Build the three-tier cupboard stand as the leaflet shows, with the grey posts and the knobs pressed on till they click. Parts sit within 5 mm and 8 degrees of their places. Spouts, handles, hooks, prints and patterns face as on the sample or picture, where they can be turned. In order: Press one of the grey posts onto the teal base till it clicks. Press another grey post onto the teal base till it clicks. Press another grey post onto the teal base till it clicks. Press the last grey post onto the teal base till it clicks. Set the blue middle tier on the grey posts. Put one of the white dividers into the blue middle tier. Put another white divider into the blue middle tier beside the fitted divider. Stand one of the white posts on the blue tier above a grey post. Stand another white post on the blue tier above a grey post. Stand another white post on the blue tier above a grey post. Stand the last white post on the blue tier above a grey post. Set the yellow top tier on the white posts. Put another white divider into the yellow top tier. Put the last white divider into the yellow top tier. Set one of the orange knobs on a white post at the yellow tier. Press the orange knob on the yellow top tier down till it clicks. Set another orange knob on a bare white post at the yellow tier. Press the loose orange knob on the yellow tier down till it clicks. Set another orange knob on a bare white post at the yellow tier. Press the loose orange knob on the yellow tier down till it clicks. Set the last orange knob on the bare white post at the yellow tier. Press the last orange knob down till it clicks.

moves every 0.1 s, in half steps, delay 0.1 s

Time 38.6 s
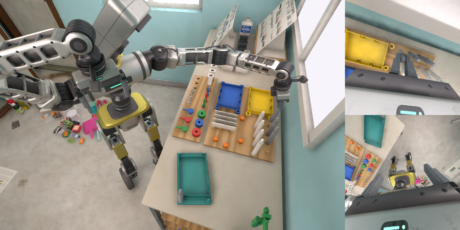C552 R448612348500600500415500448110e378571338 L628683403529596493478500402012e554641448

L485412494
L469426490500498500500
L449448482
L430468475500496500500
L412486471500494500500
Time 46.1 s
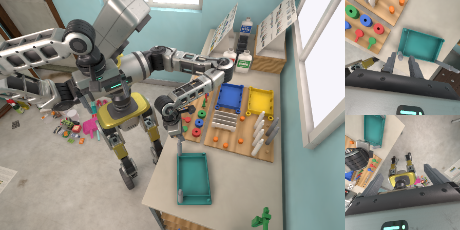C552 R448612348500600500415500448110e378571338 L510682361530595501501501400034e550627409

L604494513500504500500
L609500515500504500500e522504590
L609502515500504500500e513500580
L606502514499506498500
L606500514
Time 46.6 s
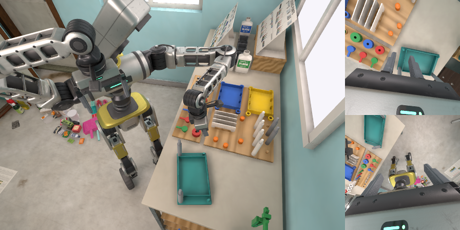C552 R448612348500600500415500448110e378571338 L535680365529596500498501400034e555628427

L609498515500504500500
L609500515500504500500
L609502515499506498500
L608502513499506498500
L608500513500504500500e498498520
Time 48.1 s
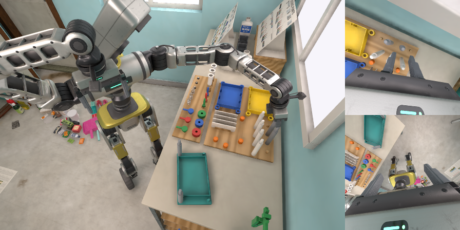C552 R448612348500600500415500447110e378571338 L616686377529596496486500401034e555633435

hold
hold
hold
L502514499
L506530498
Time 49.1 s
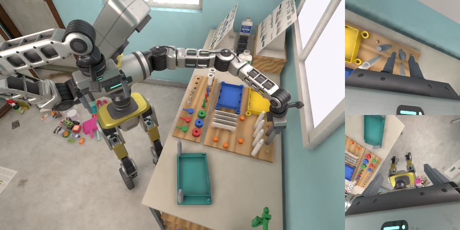C552 R448612348500600500415500448110e378571338 L620699376529596496486500401034e555637431

L500506500
hold
L500500500500500500466
hold
hold
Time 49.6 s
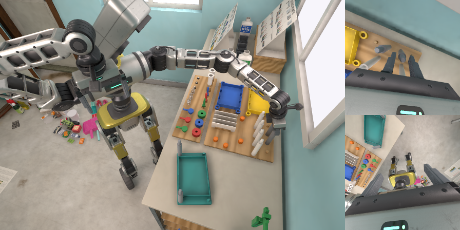C552 R448612348500600500415500447110e378571338 L620700376529596496485500401013e555637431

hold
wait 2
L500470500
L499438498
L490414491
L480406484
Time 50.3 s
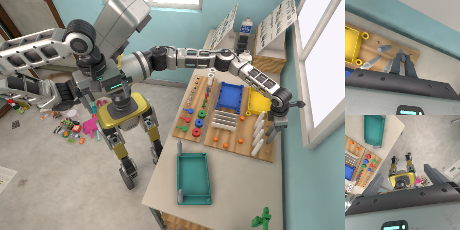C552 R448612348500600500415500447110e378571338 L620694376529596496485500401012e555635431

L473398478
L470396474
L464406470e497460484
L461422467e495462480
L450446458
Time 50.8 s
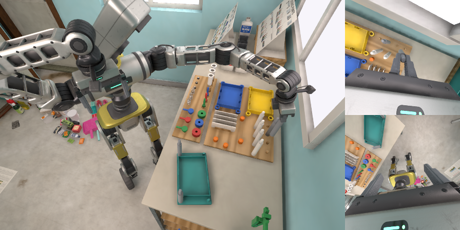C552 R448612348500600500415500447110e378571338 L612668370529595496485500401012e555626430

L437470448
L427486436
L420498433
L420512434e493494467
L423522438
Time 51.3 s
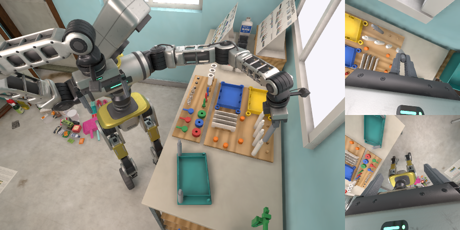C552 R448612348500600500415500447110e378571338 L593660353530595496485500401012e553622421

L423530436499498503500
L420534433
L416536429
L416536429
L417536431e475506439
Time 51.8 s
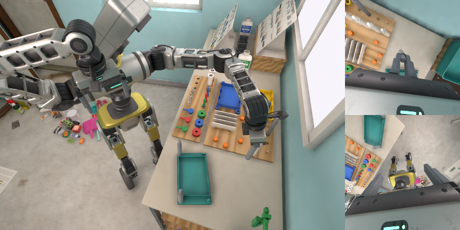C552 R448612348500600500415500447110e378571338 L574667337529596496486500401012e550624411

L417534431
L417534431
L417536431
L417536431
L420534433e445510432
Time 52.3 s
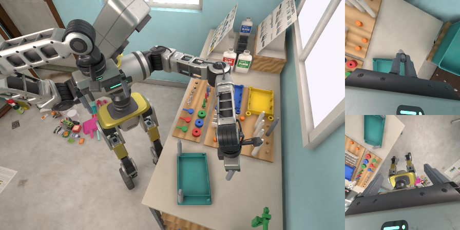C552 R448612348500600500415500447110e378571338 L549678317529596496486500401012e539628389

L429538440
L443542450
L462548469
L480546486
L494530496
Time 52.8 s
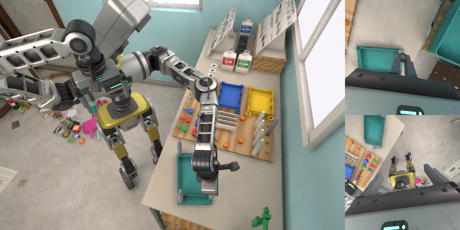C552 R448612348500600500415500447110e378571338 L534689304529596496486500401012e528633378

hold
hold
hold
L496508501499500498500
L494518502
L496522501
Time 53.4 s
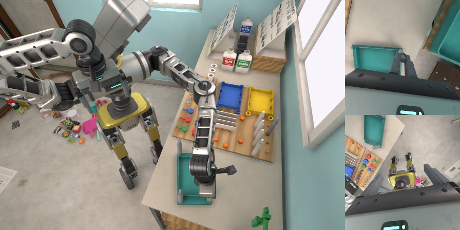C552 R448612348500600500415500447110e378571338 L533693304529595496486500401012e528635378

L500520500
L500524500
L500528500
L500528500
L500526500
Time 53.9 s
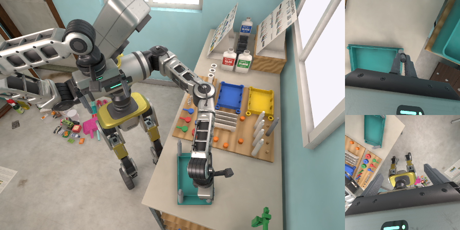C552 R448612348500600500415500448110e378571338 L533700304529595496486500401012e527638378

L500530500
L501540497500500500500
L501548497
L501552497
hold
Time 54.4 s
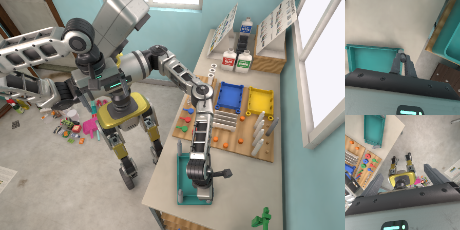C552 R447612349500600500415500447110e378571338 L533700304531595496487500401012e526639377

hold
L502534499
L502518499
L502516499e503498503
L500514500
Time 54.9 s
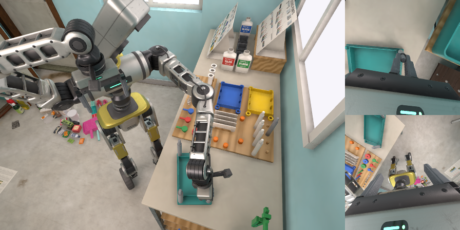C552 R448612348500600500415500448110e378571338 L533700304530595496487500401012e527639377

hold
hold
L499504498
L498496501
L498494501
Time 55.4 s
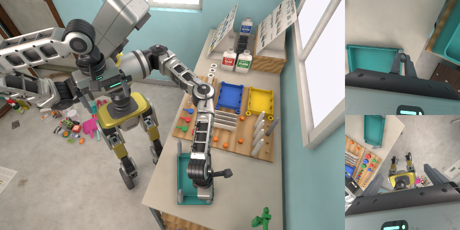C552 R448612348500600500415500448110e378570338 L533700304530595496487500401012e527638377

hold
hold
hold
hold
L500494500500500500517
hold
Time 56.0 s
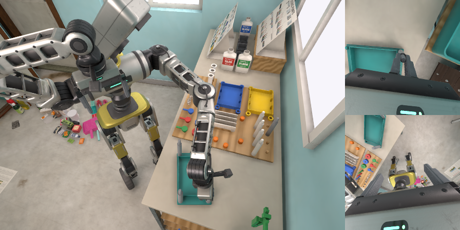C552 R448612348500600500415500448110e378570338 L533700304530595495486500401014e527638378

hold
hold
L500488500
L498460501
L501436504500500500505
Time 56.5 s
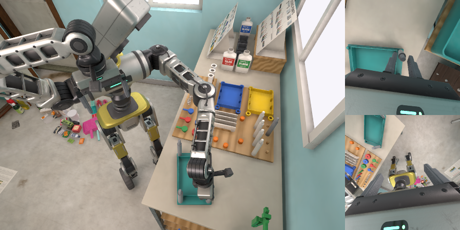C552 R448612348500600500415500447110e378570338 L533695304530595495486499401029e528636378

L510428509
L522436522501502502500
L540450537
L554470553500504500500e552478552
L567488566e558484569
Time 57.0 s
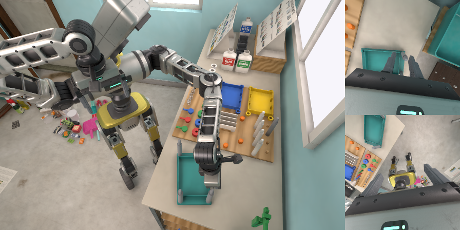C552 R448612348500600500415500448110e378570338 L539681310529595495485499401034e533629383

L575498571500504500500
L579502574502504499500
L579500574502504499500
L576500573501504502500
L576500573501504502500e532498576
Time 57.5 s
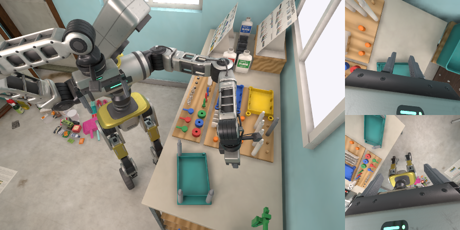C552 R448612348500600500415500447110e378571338 L561680331529595494481499402034e549628407

L577502575500504500500
L577502575500504500500
L577502575502504499500
L578500573502504499500
L578500573500504500500
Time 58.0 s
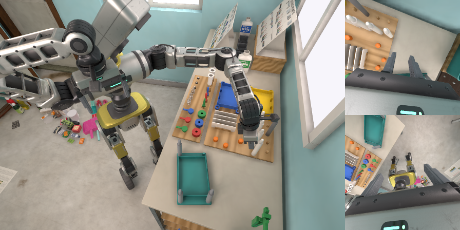C552 R448612348500600500415500448110e378570338 L580680350529595493477500403034e554629423

L577500575500504500500e504500562
L577500575500504500500e502496554
L579500574500504500500
L578500573500504500500
L576500573500504500500
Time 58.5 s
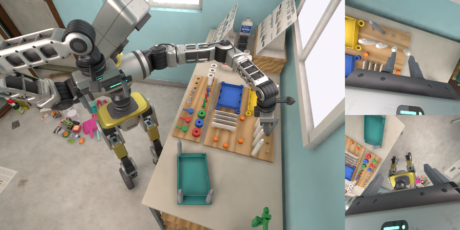C552 R448612348500600500415500448110e378570338 L603680371528596492473500404034e555630441

L576500573501504497500
L570506569501504497500
L561518559500504500500
L547532543
L531538529
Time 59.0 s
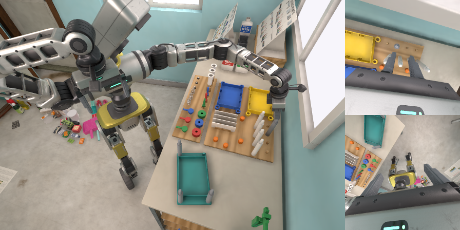C552 R448612348500600500415500447110e378570338 L620684388528596491470500405034e555632446

L516532516
L506516506
hold
hold
hold
hold
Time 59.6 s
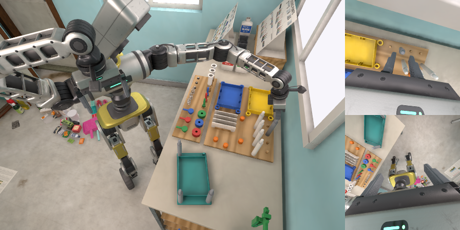C552 R448612348500600500415500448110e378570338 L622688390528595491470500405034e555633446

L502516499500502500500
L506532498
L509544497
L509544497e501508485
L507538496e501504485
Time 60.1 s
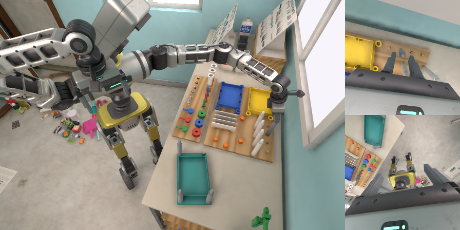C552 R448612348500600500415500447110e378570338 L623696389528596491469500405034e555635443

L506528498
L504514499
hold
L500500500
L500500500500502500466
hold
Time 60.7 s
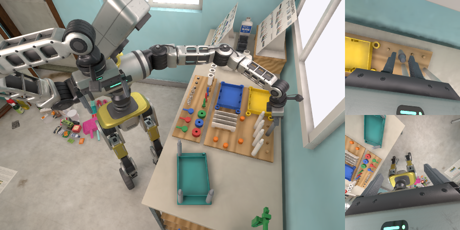C552 R448612348500600500415500448110e378570338 L624700389528595491469500405034e555636441

L501500502500500500500
hold
hold
hold
L500474500
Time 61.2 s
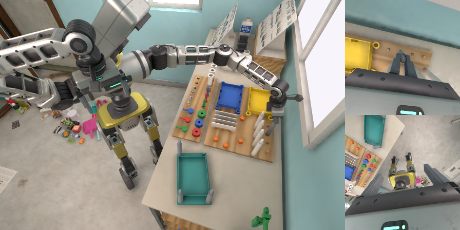C552 R448612348500600500415500447110e378570338 L624700389528595490468500405012e555636442

L499442498
L499414498
L499400498
L500396500
L497400499
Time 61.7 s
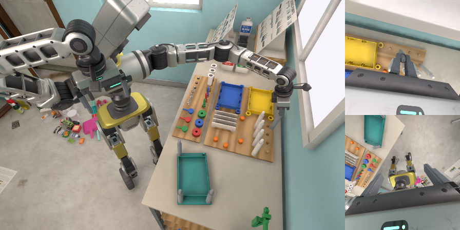C552 R448612348500600500415500448110e378570338 L624681389528595490468500405012e555632443

L486412496
L471426491
L454446484500502500500e496480518
L436464480
L417482474500504500500
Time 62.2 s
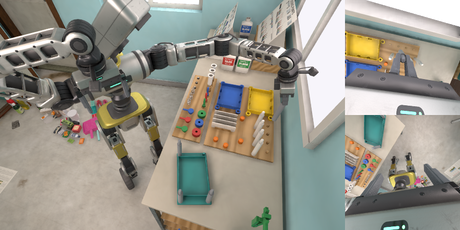C552 R448612348500600500415500447110e378570338 L615660386528595490468500405012e554625446

L405496469
L400510469501504502500
L400520469501504502500
L402528468501504502500
L405536469501504502500
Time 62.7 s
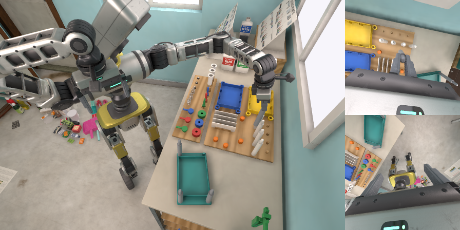C552 R448612348500600500415500447110e378570338 L592662379529595490464500407012e554626451

L405540469e501500496
L404540467499504503500
L402538468
L403538470501504502500
L405538471500504500500
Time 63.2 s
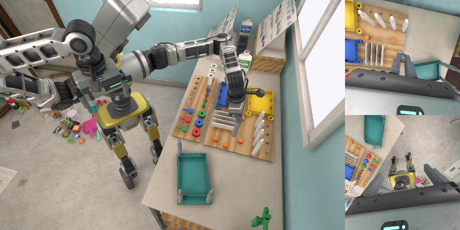C552 R448612348500600500415500448110e378570338 L566672371528595489462500408012e554627449

L407538471500504500500
L405538469500504500500e505498452
L407538471501504502500
L421540474
L436544480500502500500
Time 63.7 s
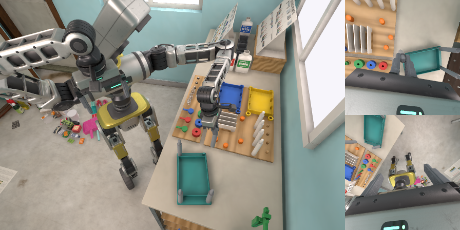C552 R448612348500600500415500447110e378571338 L539684362527596488459501409012e555629434

L459546486
L479544495
L493528498
hold
hold
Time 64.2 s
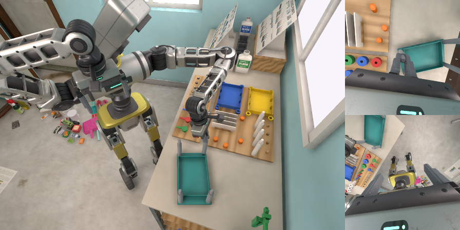C552 R448612348500600500415500447110e378571338 L533692360527595488458500409012e555632428

hold
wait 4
L502508499498502501500
L502516499
L500520500
L500520500
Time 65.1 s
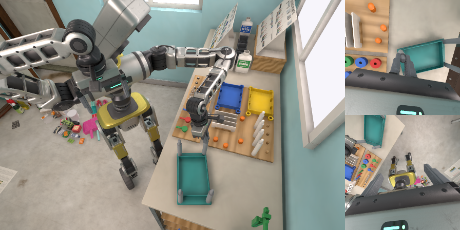C552 R448612348500600500415500447110e378571338 L534695360527595487457500410012e555633429

L500522500
L498526501
L498526501
L500524500
L500524500
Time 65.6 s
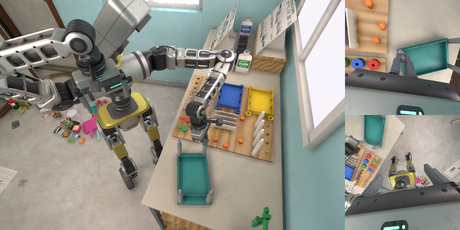C552 R448612348500600500415500447110e378571338 L534700360527595487457500410012e555635429

L499530503
L499536503
L499540503501500502500
L499542503
L499540503
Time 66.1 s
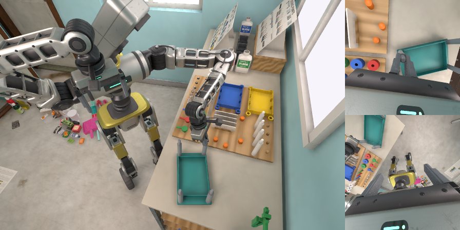C552 R447612348500600500415500447110e378571338 L534700360529595486458499409012e555636428

L499528503
L499516503
L498514501
hold
L498514501
hold
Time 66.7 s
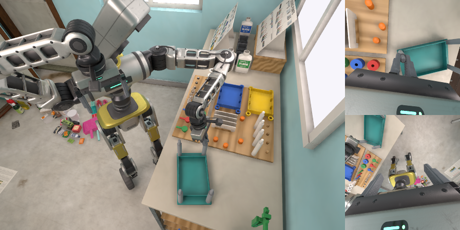C552 R448612348500600500415500447110e378571338 L534700360528595486458499409012e555636428

L498512501
L498504501
L498496501
L498494501
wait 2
L498494501501500502517
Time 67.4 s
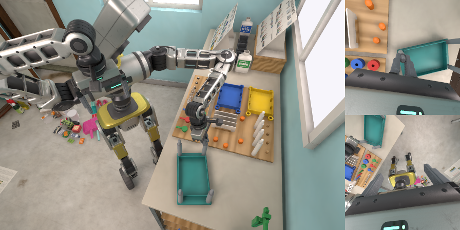C552 R448612348500600500415500448110e378571338 L534700360528595487457500410012e555636429

hold
hold
hold
L502498499
L500474500
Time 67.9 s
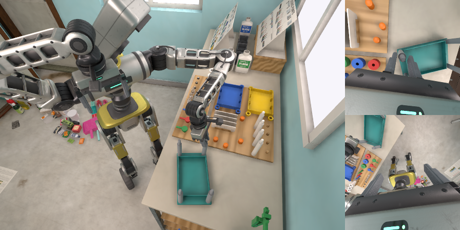C552 R448612348500600500415500447110e378571338 L534699360527595487457500410029e555635429

L501446502500500500489e500472506
L505430509501504502500
L514426516501508502500
L527442535503516503500
L538464550504524505500
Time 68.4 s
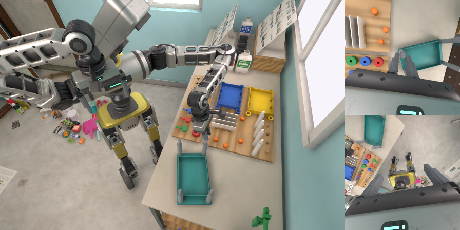C552 R448612348500600500415500448110e378570338 L535685362526596486455499411018e555630433

L547494564504528505500
L552518571504532505500
L556534578504536505500
L558538582506538504500
L560538583506538504500
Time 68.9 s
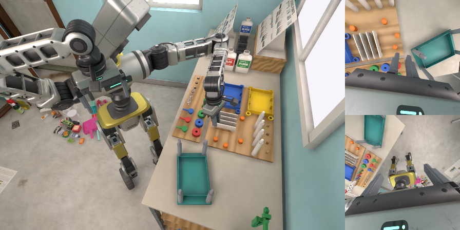C552 R448612348500600500415500448110e378570338 L549685381516597483430499428018e550632464

L560538583508538506500e460516579
L561538585508538504500e461514566
L561538585508538504500e463510553
L561536585508538504500e468504541
L561536585507538502500e474502530
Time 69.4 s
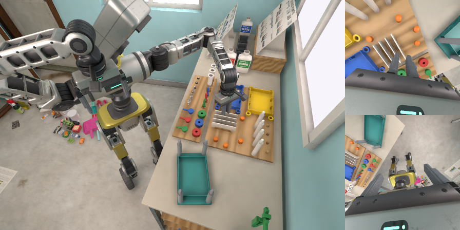C552 R448612348500600500415500447110e378571338 L565696404506599485410499456018e540635481

L562536582507540502500e479502524
L561538585509540501500e486502515
L561538585509538501500e493502509
L563538584508538499500
L563538586508538499500
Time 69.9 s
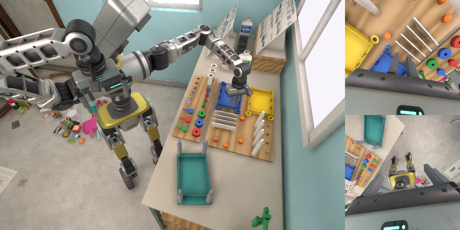C552 R448612348500600500415500448110e378571338 L582706426500600491401499489018e537635485

L563536586508540499500
L563536584508540497500
L560536581508538497500
L551528567508530497500
L538520548505522496500
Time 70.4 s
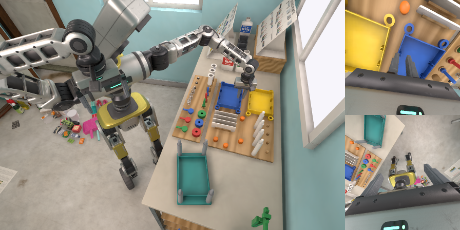C552 R448612348500600500415500447110e378571338 L598715449498600498403499524018e540635482

L520510527503512497500
hold
L500500500
hold
hold
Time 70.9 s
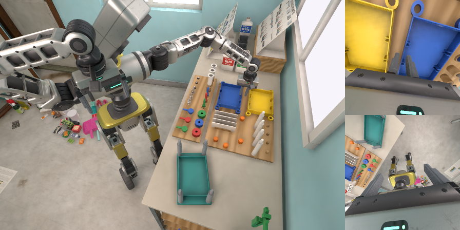C552 R448612348500600500415500447110e378571338 L602717454500600500405500531018e541635481

hold
hold
L499502498
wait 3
L499520503
L497540503
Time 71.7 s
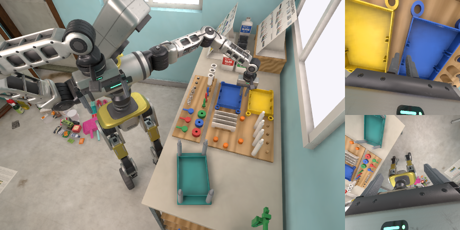C552 R448612348500600500415500447110e378571338 L601719453500600500405500531018e541635480

L497544503
L499536503500502500500
L500522500
hold
L500500500
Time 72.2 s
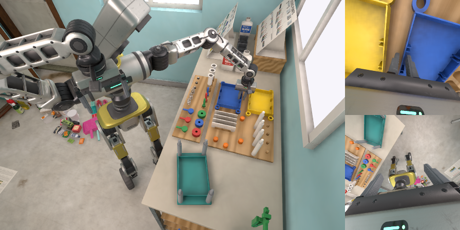C552 R448612348500600500415500447110e378571338 L601727454500600500405500531018e543636477

L501498502500500500481
L500500500
L500500500
hold
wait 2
L499474498
